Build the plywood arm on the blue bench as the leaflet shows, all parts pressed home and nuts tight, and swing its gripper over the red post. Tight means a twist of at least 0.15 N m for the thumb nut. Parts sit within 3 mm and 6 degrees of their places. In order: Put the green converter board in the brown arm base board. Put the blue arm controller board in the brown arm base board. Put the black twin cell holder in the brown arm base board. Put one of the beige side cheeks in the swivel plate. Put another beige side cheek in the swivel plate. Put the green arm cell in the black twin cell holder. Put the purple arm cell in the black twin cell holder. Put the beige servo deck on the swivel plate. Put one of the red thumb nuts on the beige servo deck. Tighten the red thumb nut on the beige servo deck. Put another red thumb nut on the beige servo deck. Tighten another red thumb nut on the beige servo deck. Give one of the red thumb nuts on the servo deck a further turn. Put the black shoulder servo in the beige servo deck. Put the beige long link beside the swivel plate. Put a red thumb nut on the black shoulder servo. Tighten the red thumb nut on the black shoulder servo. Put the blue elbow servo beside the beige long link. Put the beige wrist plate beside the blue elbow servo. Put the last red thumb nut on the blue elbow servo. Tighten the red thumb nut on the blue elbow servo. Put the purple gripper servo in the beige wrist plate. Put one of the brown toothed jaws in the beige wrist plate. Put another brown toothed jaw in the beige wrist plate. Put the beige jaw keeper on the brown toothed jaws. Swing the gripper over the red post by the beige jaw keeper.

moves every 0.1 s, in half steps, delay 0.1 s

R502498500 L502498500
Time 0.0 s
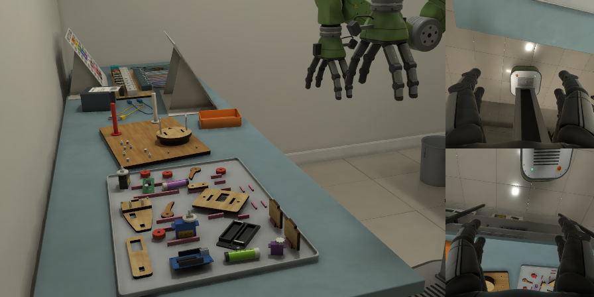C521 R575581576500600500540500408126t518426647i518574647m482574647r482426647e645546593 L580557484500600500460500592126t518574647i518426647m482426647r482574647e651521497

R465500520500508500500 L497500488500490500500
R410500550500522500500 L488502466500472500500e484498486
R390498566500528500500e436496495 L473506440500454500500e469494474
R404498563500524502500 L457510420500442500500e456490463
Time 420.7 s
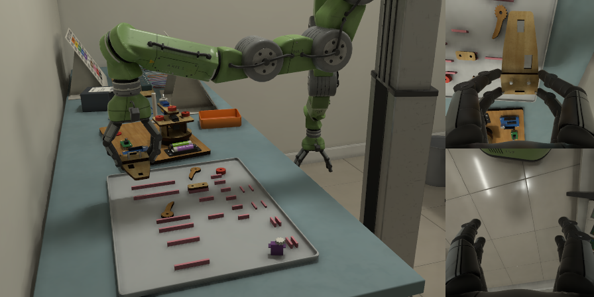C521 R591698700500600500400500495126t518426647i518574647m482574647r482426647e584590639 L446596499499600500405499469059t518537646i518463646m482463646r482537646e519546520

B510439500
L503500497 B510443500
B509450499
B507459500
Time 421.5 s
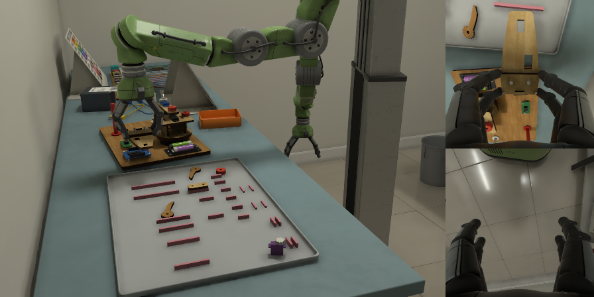C521 R588698740500600499400500495126t518426647i518574647m482574647r482426647e580590678 L442596540499600500405499469059t518537646i518463646m482463646r482537646e516546560

hold
hold
hold
hold
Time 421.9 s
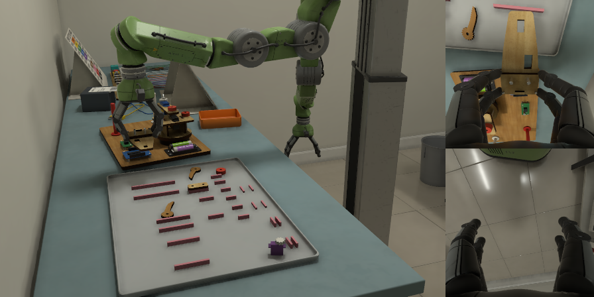C521 R588697739500600500400500495126t518426647i518574647m482574647r482426647e580590678 L442596538499600500405499469059t518537646i518463646m482463646r482537646e516546560

hold
hold
hold
L503466499
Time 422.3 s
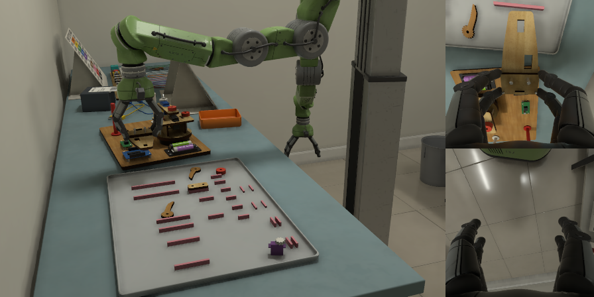C521 R588698740500600500400500495126t518426647i518574647m482574647r482426647e580590678 L442596539499600500405499469059t518537646i518463646m482463646r482537646e516546560

L502432505
L501414527
L503420556
L503446587500498500500
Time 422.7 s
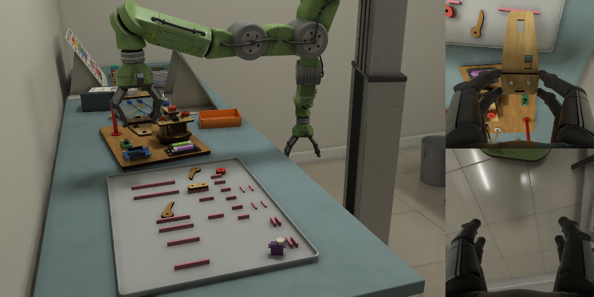C521 R588698740500600500400500495126t518426647i518574647m482574647r482426647e580590678 L442585541498600500405498469059t518537646i518463646m482463646r482537646e515541561

L502476608501496498500
L501494616
L500498618501498498500
L503500617501498498500e501496551
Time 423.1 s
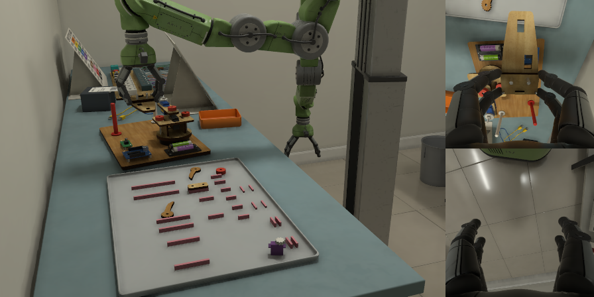C521 R588698740500600500400500495126t518426647i518574647m482574647r482426647e580590678 L442578562499600500405499467059t518537646i518463646m482463646r482537646e516538570

L505498616501496498500e502494549
L507498617e500498550
L505500616500498500500e497502551
L503498615502498501500e492498551
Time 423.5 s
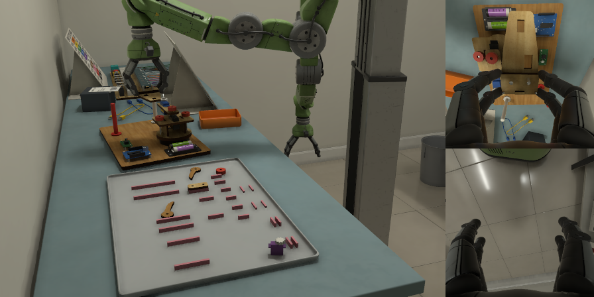C521 R588698740500600500400500495126t518426647i518574647m482574647r482426647e580589679 L443578587500600500406500465059t518537646i518463646m482463646r482537646e516538581

L504498614502496501500
L506498599
L505498583503498499500
L504502565
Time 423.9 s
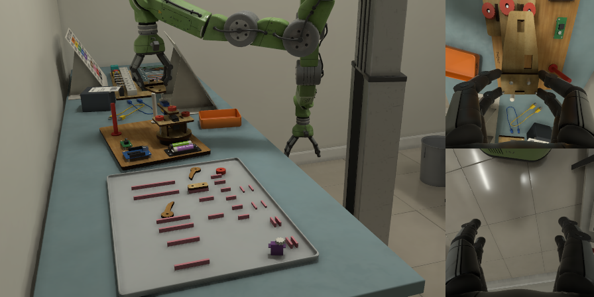C521 R588698740500600500400500495126t518426647i518574647m482574647r482426647e580590678 L443578611500600499407499463059t518537646i518463646m482463646r482537646e515537592

L502506549
L502512529
L503514512
L502510501499500502500
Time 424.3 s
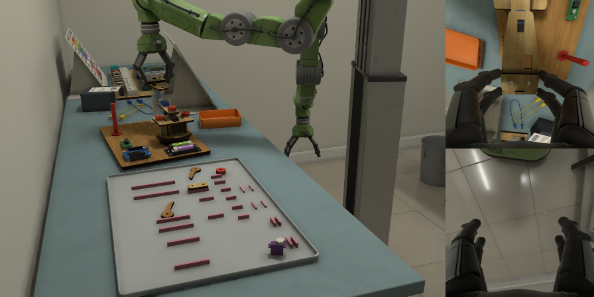C521 R588698740500600500400500495126t518426647i518574647m482574647r482426647e580590678 L443580622500600500407500463059t518537646i518463646m482463646r482537646e513538597

hold
hold
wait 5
L503498497
hold
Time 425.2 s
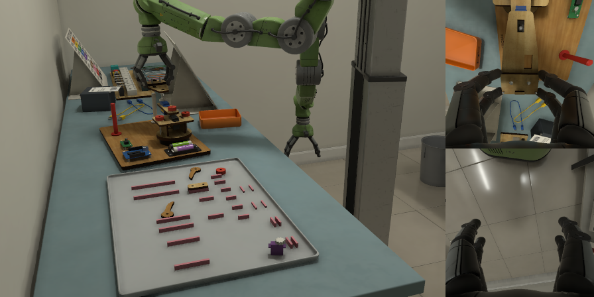C521 R588698740500600500400500495126t518426647i518574647m482574647r482426647e580590678 L443581622500600500407500463059t518537646i518463646m482463646r482537646e514539598

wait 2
L499504497500498500500
L499508497
L499508497
L501506498
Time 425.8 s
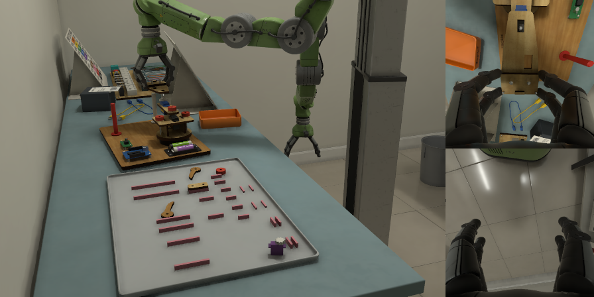C521 R588698740500600500400500495126t518426647i518574647m482574647r482426647e580590678 L443582622500600500408500462059t518537646i518463646m482463646r482537646e513540598

L501504498
L503504497
L503504497
hold
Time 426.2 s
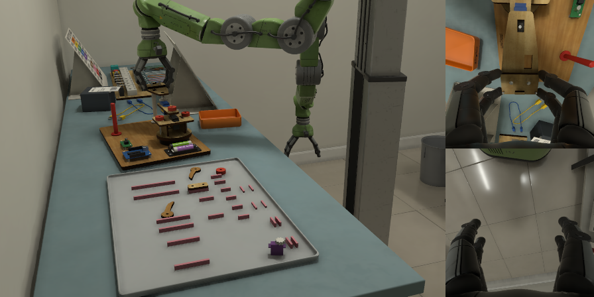C521 R588698740500600500400500495126t518426647i518574647m482574647r482426647e580590678 L443584622500600500407500462059t518537646i518463646m482463646r482537646e513541597

L501502498
hold
hold
hold
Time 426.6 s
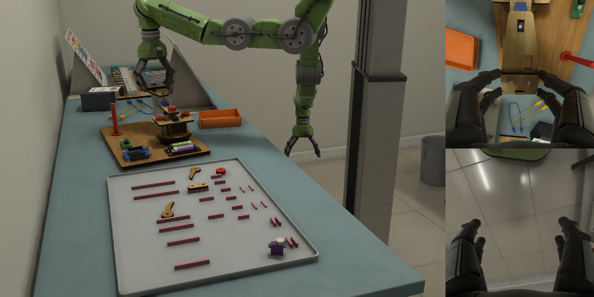C521 R588698740500600500400500495126t518426647i518574647m482574647r482426647e580590678 L443584622500600500408500462059t518537646i518463646m482463646r482537646e513541597

hold
L503502497
L503506497
L501508498
L501506498
L503506499
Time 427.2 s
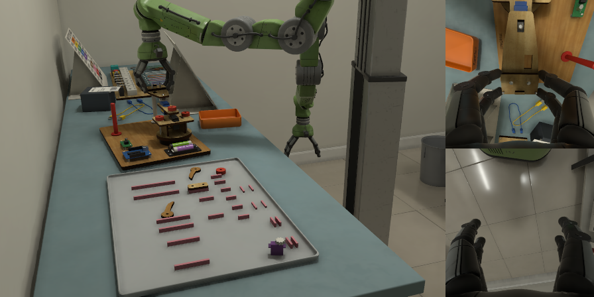C521 R588698740500600500400500495126t518426647i518574647m482574647r482426647e580590678 L443586622500600500408500462059t518537646i518463646m482463646r482537646e514542597

L503506499
hold
hold
L502500496
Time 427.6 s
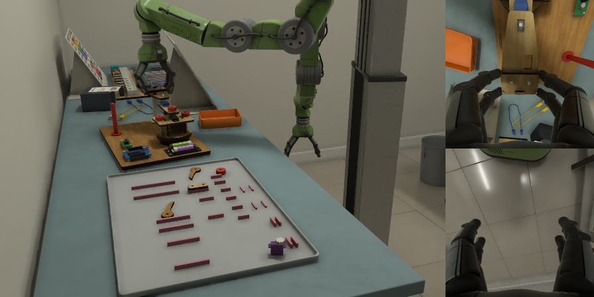C521 R588698740500600500400500495126t518426647i518574647m482574647r482426647e580590678 L443587623500600500407500462059t518537646i518462646m482463646r482537646e514543597

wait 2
Lt500493499i500509499m500510498r500490499
L502498496t500499500i500501500m500501500r500499500
Lt500501500i500499500m500499500r500501500
Lt500502500i500499500m500499500r500502500
L503492499t500502500i500498500m500498500r500502500
L503482499t500503500i500498500m500498500r500503500
L503468499t500506500i500494500m500494500r500505500
